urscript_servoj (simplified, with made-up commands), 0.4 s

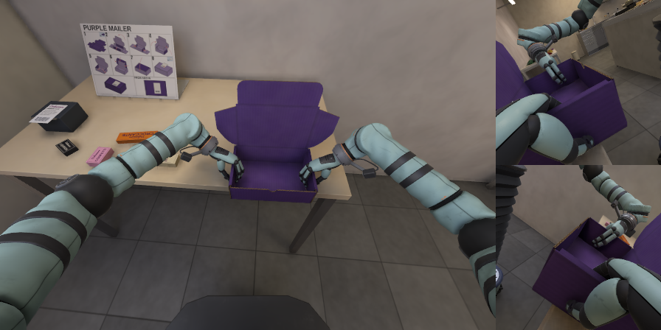R joints 45 51 -33 86 128 -92 -25, 483 -199 827, -20 12 -97, 14 99 9, 4, tips 14 36 102, 18 52 104, 3 53 104. L joints 65 31 -52 61 139 -92 -29, 505 48 823, -37 -14 -92, 2 99 -16, 5, tips 16 -34 103, 17 -51 105, 4 -51 105. Torso joints 213. Base. Head 0 42. Camera 160 -1 1329, 62 0 -78, 0 -100 0
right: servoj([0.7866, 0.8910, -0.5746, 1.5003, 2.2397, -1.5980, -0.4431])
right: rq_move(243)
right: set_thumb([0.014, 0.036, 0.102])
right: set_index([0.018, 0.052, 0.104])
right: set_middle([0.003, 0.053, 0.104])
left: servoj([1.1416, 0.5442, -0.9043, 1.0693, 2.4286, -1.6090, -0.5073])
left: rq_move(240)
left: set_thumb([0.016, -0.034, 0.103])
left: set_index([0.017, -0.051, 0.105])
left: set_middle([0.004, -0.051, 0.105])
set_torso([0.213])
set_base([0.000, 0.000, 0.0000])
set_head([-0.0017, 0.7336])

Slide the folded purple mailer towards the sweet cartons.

right: servoj([0.8513, 0.8213, -0.6313, 1.2661, 2.4270, -1.7241, -0.4281])
right: rq_move(255)
right: set_thumb([0.013, 0.042, 0.099])
right: set_index([0.017, 0.043, 0.102])
right: set_middle([0.004, 0.046, 0.101])
left: servoj([1.1435, 0.5416, -0.9034, 1.0539, 2.4369, -1.6173, -0.5093])
left: rq_move(255)
left: set_thumb([0.018, -0.042, 0.099])
left: set_index([0.017, -0.041, 0.102])
left: set_middle([0.004, -0.045, 0.102])
set_base([0.000, 0.000, 0.0001])
set_head([-0.0046, 0.7323])
